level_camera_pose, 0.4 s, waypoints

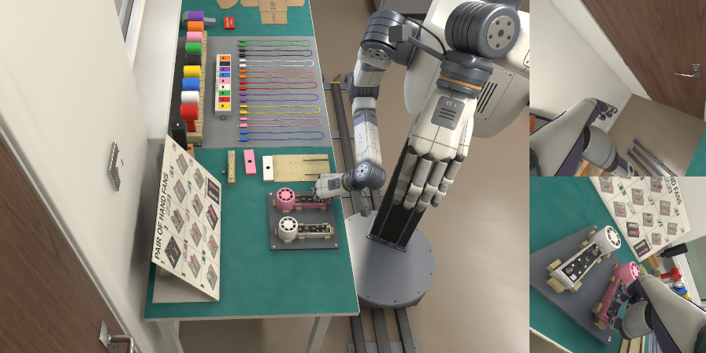R 223 1286 877, -2 94 34, -100 0 -6, 3, tips 15 34 124, 15 61 126, 6 44 73, -9 41 64, -21 39 58. L 242 584 453, 0 100 0, 41 0 91, 96, tips 15 12 123, 21 -106 124, 4 -106 125, -13 -107 122, -28 -104 102. Base. Camera 1342, 2 80 60, 100 -2 0
R556821469498594534400500494003t500500500i500500500m500500500r500500500l500500500 L561646363500600500541500591096t500500500i500500500m500500500r500500500l500500500 B500500500

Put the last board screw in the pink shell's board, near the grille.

R555820469498594534400500494007t501497500i500502500r500500501l500501501
